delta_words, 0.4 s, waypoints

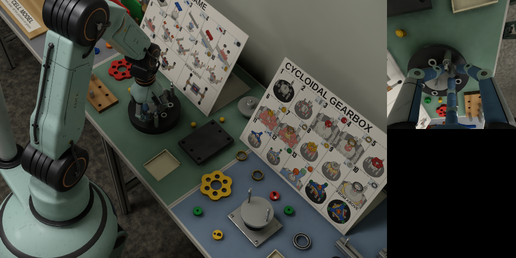R -139 1195 939, 0 100 -1, -100 0 0, 23, tips 0 -20 147, 17 10 146, -17 10 146. Base. Camera 1265, 0 81 59, 100 0 0

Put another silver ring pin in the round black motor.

R left 8 up 39 away 4 cw 1 open 1t500499500i501500500m500500500 B500500500
